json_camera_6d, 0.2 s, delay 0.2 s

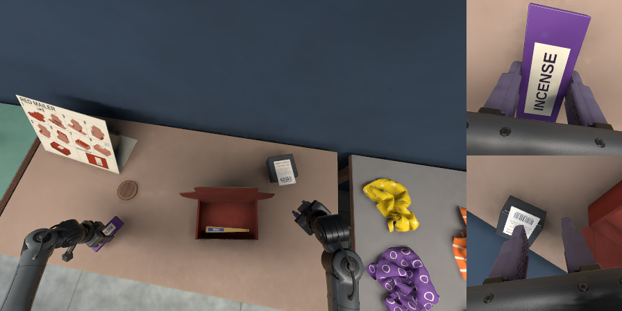R 241 192 748, -4 0 100, -71 71 -3, 40. L -536 329 883, 0 36 93, -77 -60 23, 50. Base. Head 0 69. Camera 994, 0 -36 -93
{"right": {"position": [0.241, 0.192, 0.748], "rotation": [0.705, 0.709, 0.028, -0.708, 0.705, -0.034], "gripper": 0.040}, "left": {"position": [-0.536, 0.329, 0.883], "rotation": [-0.638, 0.719, -0.277, -0.770, -0.596, 0.228], "gripper": 0.050}, "base": [0.000, 0.000, 0.000], "head": [0.001, 1.200]}

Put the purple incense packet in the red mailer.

{"right": {"position": [0.241, 0.192, 0.749], "rotation": [0.705, 0.709, 0.028, -0.708, 0.705, -0.034], "gripper": 0.040}, "left": {"position": [-0.441, 0.301, 0.847], "rotation": [-0.782, 0.583, -0.219, -0.623, -0.734, 0.270], "gripper": 0.047}, "base": [0.000, 0.000, 0.000], "head": [0.000, 1.200]}
